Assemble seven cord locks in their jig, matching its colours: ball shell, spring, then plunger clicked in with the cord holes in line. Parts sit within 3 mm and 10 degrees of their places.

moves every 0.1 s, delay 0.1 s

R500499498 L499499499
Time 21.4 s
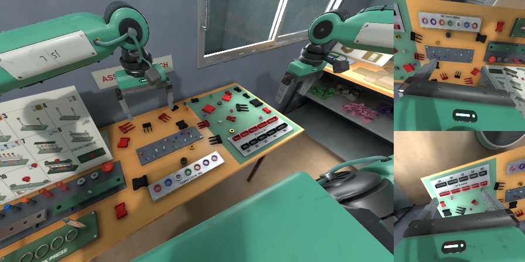C548 R581579363500600501409500459110e637519288 L461572335500600501409500459110e382532287

B502495500
L500499498 B508484500
B516470500
B521459501
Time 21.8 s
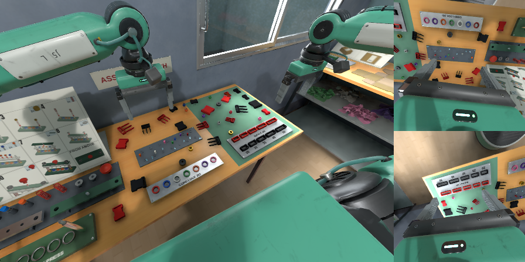C548 R582578364500600501409500459110e637519288 L461572335500600501409501459110e382533287

B523455501
B521459500
R498496496 B516469500
B509483500
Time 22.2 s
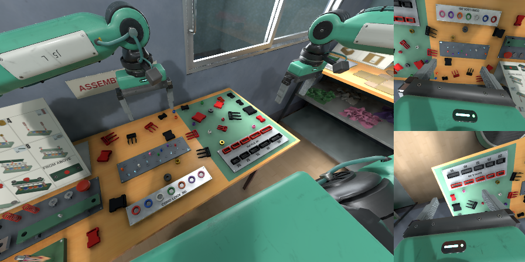C548 R581580363499600500409499459110e634519285 L461573334500600500409500459110e380532284

hold
hold
hold
hold
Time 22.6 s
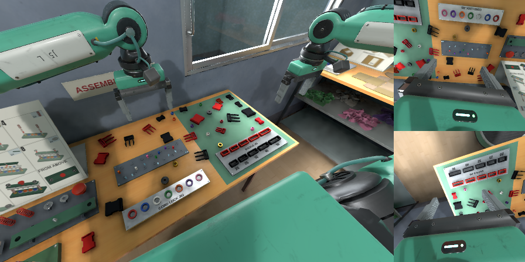C548 R581578363500600501409500459110e637519288 L460572334500600501409501459110e382532287

hold
hold
hold
hold
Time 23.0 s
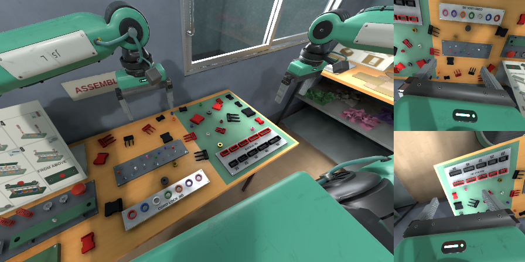C548 R581579363499600500409500459110e636519288 L461572335500600501409500459110e382532287

hold
R500500499 L499499498
R497503499500498500500 L494499494
R493508498500495500500 L486499488
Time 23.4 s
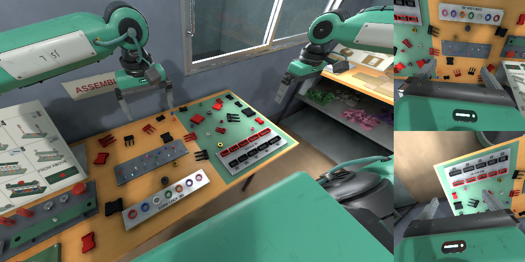C548 R581579363499600501409500459110e636519288 L460572334500600501409500459110e382532287

R485519498500491499500 L473499478
R479530498500486499460 L462499469499500500500
R475537498500484500460 L457499465
R475539498500483501460e496526526 L456500464
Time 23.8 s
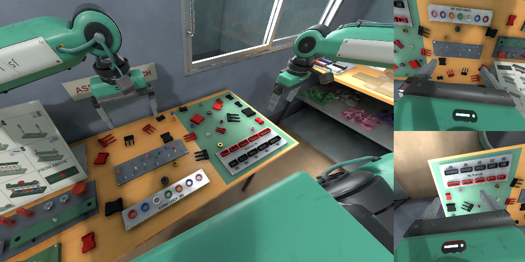C548 R574590363500600500417500444089e636524294 L448572324500600500409500459110e372534279

R475539499500483501460e493520526 L456500464
R475539498500483500468e488509527 L456499464
R475538498500483500500e484498527 L456499464
R475536498500484501500e479489528 L455499464
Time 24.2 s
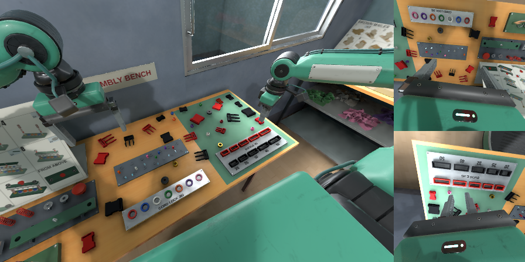C548 R563607364500600500434500425028e634532304 L429572310500600501409500459110e355537262

R479527499501486501500 L456499464
R483516499501489500500 L457499464e476507447
R490507499500493500500 L457499464
R495501499500496501500 L456499464500500500500
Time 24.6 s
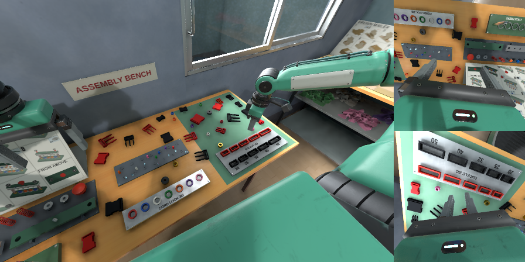C548 R555618364501600500449500414028e626527314 L410572295500600500409500459110e343540239

L457499464
L457499464
L457499465
L456500466e499510443
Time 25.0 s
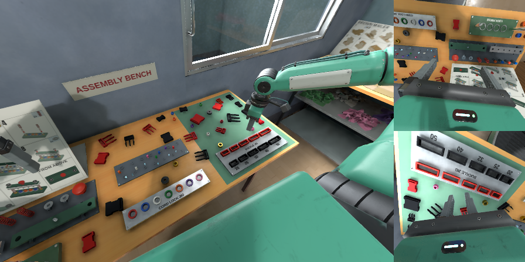C548 R554618364499600500451500413028e625527316 L391572280500600501409500459110e336545214

L459500467e502508444
L461499468
L469499474
L477499481
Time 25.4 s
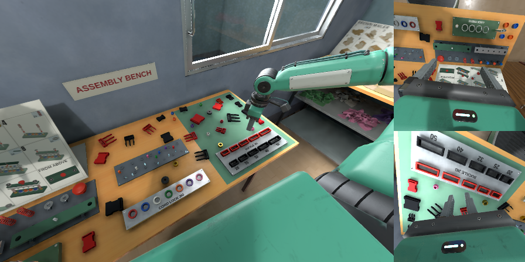C548 R554618364500600500451500413028e625527316 L374572266500600501409500459110e337550190

L486499489
L493499494
L498500497500500500500
hold
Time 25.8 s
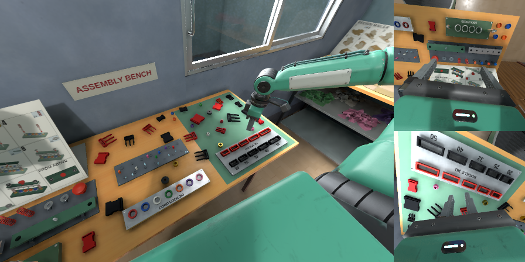C548 R554618364500600500451500413028e625527316 L368572262500600500409500459110e339552181

hold
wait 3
R501499498 L501498499
hold
L501499499
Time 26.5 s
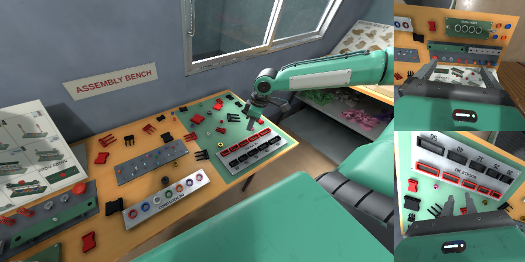C548 R554618364500600500451500413028e625527316 L368572262500600500409500459110e339552181

R500499499
hold
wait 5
R503501502500498500500
R506504506500495500500
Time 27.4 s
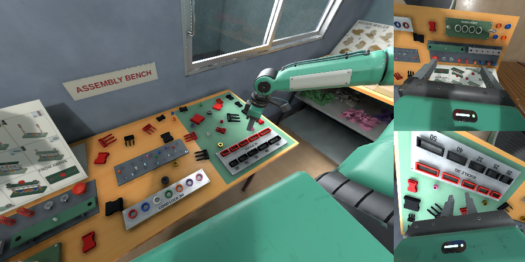C548 R554618364500600500451500413028e625527316 L369572262500600500409500459110e339552181

R510511512500491500500
R514517518500486500500
R517519521500483500500
R518519522501483500500
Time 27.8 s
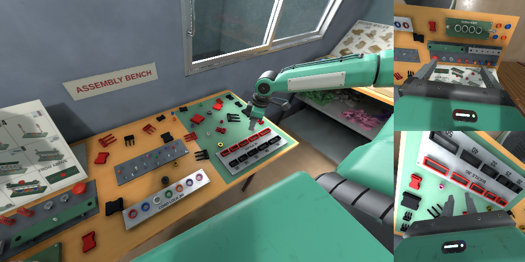C548 R559624370500600499466499406028e625529317 L369572262500600500409500459110e339552181

R517516520501484500500
R515512518501486500500
R510508513500490500500
R506505508500494500500
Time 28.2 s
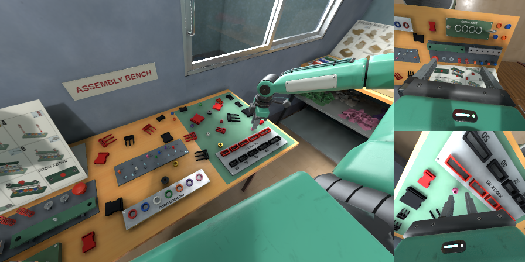C548 R566631379500600500488500401028e624532320 L369572262500600500409500459110e339552181

R503503503
R501502500501499500500
hold
hold
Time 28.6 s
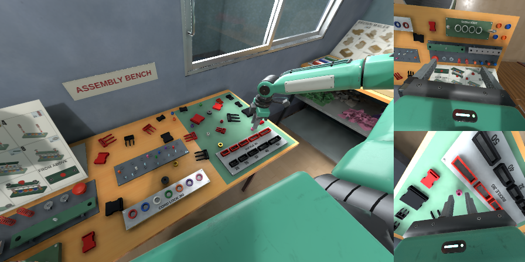C548 R567632381500600500492500400028e623532321 L369572262500600500409500459110e339552181

hold
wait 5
R501504500
R501508500
R500512500
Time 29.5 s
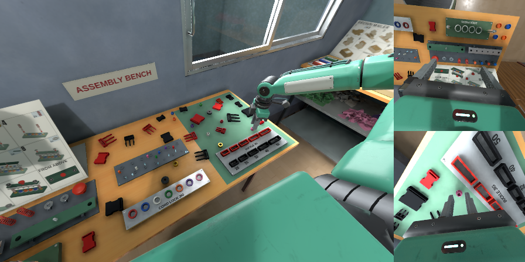C548 R567634381500600500492500400028e623532321 L369572262500600500409500459110e339552181

R500513499
R501510499
R501505499
hold
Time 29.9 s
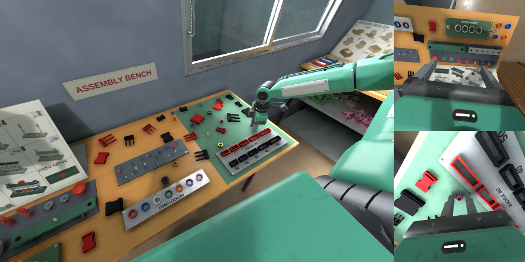C548 R567639381500600500492500400028e621533323 L369572262500600500409500459110e339552181

R500500499
R500499499500500500488
hold
hold
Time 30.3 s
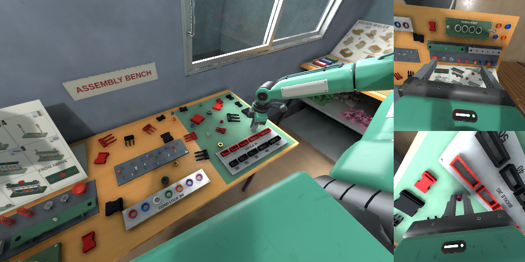C548 R567639381500600500492500400018e621533324 L369572262500600500409500459110e339552181

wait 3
R500494499
R500487499
R500477498
R501471495
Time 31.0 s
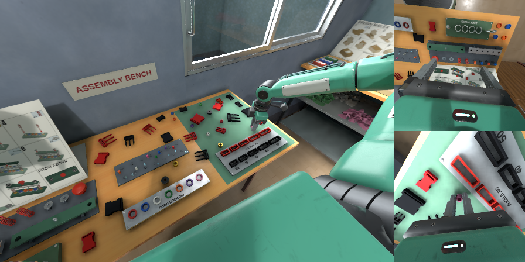C548 R567636381500600500492500400018e622533323 L369572262500600500409500459110e339552181

R503474484
R505481473
R506490472
R505496477
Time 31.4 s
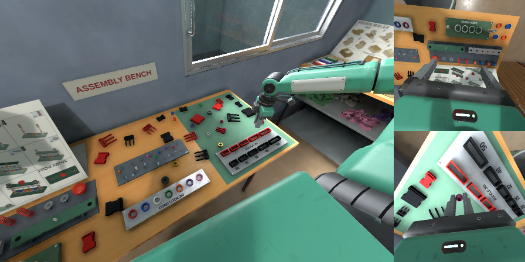C548 R568626374500600500492500400018e630535314 L369572262500600500409500459110e339552181

R504499480e517533482
R502500481e519557479
R503500478500499500500e515585473
R505499470e509588467
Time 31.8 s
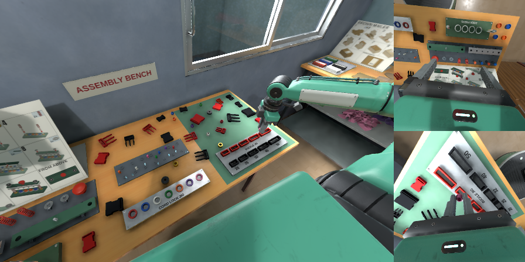C548 R569626366500600500492500400018e638553305 L369572262500600500409500459110e339552181

R508499461e504570463
R506499457e502549464
R502499457e498539468
R489500463e498523483
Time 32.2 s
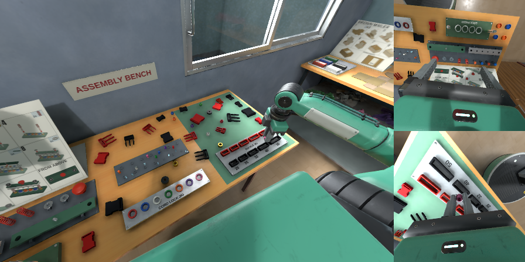C548 R571625351499600500493500400018e640586289 L369572262500600500409500459110e339552181

R475500469500501500500e498502503
R464499476e499481523
R460499481e497466537
R462499484499500500500e495460542
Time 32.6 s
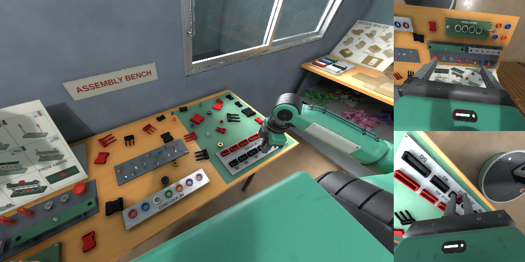C548 R562626338500600501492501400018e639589288 L368572262500600500409500459110e339552181

R471499487e491478533
R476499489e485515521
R476500490e478541516
R473500489e470548518
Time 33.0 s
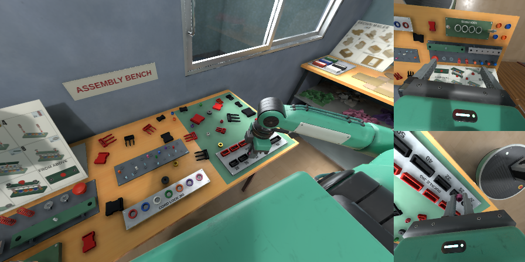C548 R548626332501600500492500400018e636583302 L369572262500600500409500459110e339552181

R462500486500501500500e459550528
R453499483e449544536
R449499481e442537538
R450499480e443523539
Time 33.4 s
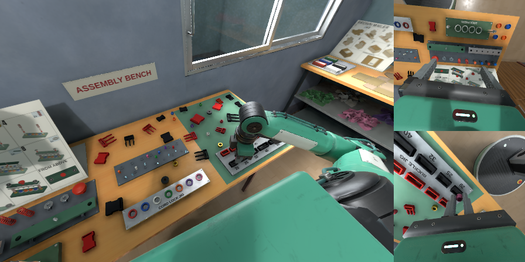C548 R532626327500600500491500400018e618603314 L369572262500600500409500459110e339552181

R450501480e445510539
R452503481e447504535
R457506483499501501500e452505525
R465508486e461508515
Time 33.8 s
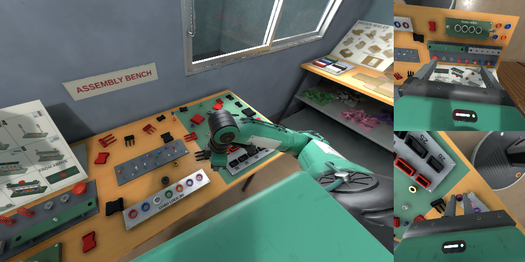C548 R510627318501600501491501400018e594610330 L369572262500600500409500459110e339552181

R476509490e473508507
R486508494
R495507497
R499505498
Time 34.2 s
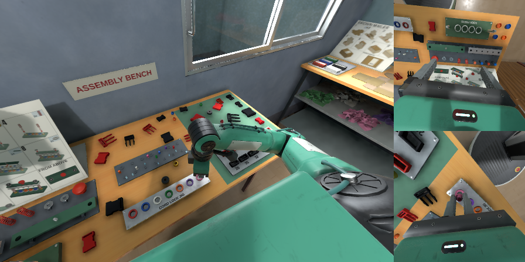C548 R499630314501600500490500401018e581613334 L369572262500600500409500459110e339552181

R501503499
R501501500
hold
hold
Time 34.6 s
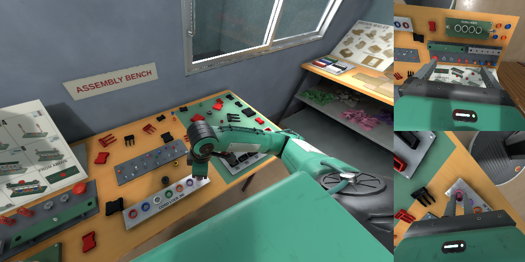C548 R498632314500600500490500401018e581613334 L369572262500600500409500459110e339552181

hold
hold
hold
R502500500
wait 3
Re502490506
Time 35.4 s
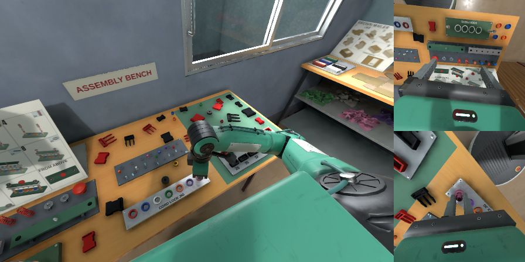C548 R498632314500600500490500401018e582613333 L369572262500600500409500459110e339552181

Re505477513
Re506469517
Re505467517
Re504467516
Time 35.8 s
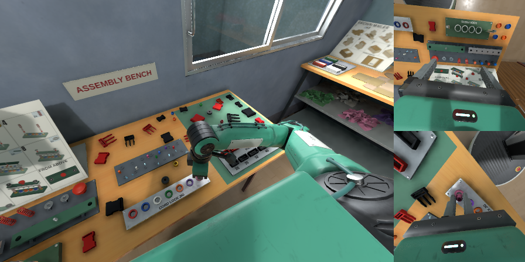C548 R498632314500600500490500401018e584605338 L369572262500600500409500459110e339552181

R501499499e503467515
Re502468513
Re501467512
Re500466512
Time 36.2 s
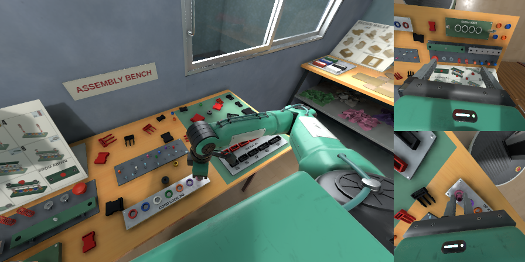C548 R498632314500600500490500401018e585591344 L369572262500600500409500459110e339552181

Re499466511
R501499499e497468509
Re496468508
hold
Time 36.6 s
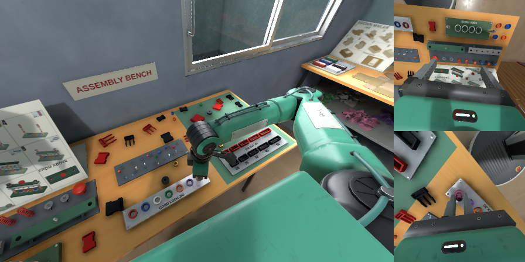C548 R498632314500600500490500401018e584577349 L369572262500600500409500459110e339552181

Re499492502
R502500499
hold
hold
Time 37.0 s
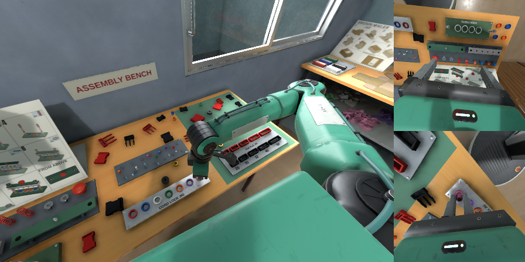C548 R499632314500600500490500401018e584571350 L369572262500600500409500459110e339552181

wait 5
R499502501
R497506501
R497509501
R498510501
